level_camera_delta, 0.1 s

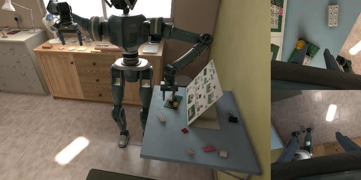R -419 415 1120, 0 100 0, -98 0 20, 110. L 186 766 961, -1 100 -6, -99 0 12, 48. Base. Camera 862, -3 58 81, 100 4 0

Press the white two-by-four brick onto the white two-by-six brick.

R500500500 L478501454504484500500 B500500500
